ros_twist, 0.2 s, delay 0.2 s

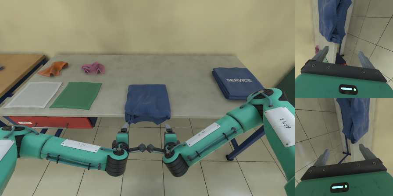R 465 -100 855, 81 1 -59, 59 1 81, 100. L 466 107 856, 81 -1 -59, -59 0 -81, 100. Base. Head 0 46. Camera 135 0 1475, 70 0 -72, 0 -100 0

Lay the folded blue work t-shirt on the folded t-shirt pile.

right_twist: {linear: {x: 0.076, y: 0.001, z: -0.039}, angular: {x: -0.01, y: -0.54, z: 0.00}}
right_gripper: {position: 0.100}
left_twist: {linear: {x: 0.080, y: 0.000, z: -0.039}, angular: {x: -0.02, y: -0.54, z: 0.00}}
left_gripper: {position: 0.100}
cmd_vel: {linear: {x: 0.000, y: 0.000}, angular: {z: 0.00}}
head: {pan: 0.00, tilt: 0.00}
